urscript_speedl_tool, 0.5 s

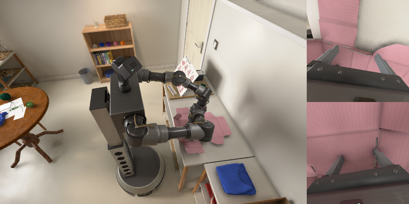R 254 1112 670, 0 100 0, 18 0 -98, 88. L 330 1062 850, -16 99 0, 99 16 1, 109. Base. Camera 1127, -4 72 69, 100 5 0

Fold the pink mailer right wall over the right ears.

speedl(in_tool([0.000, 0.000, 0.000, 0.00, 0.00, 0.00]), a=5) # right
rq_move(50) # right
speedl(in_tool([0.000, -0.035, -0.004, 0.00, 0.00, 0.00]), a=5) # left
rq_move(3) # left
set_base([0.000, 0.000, 0.000])
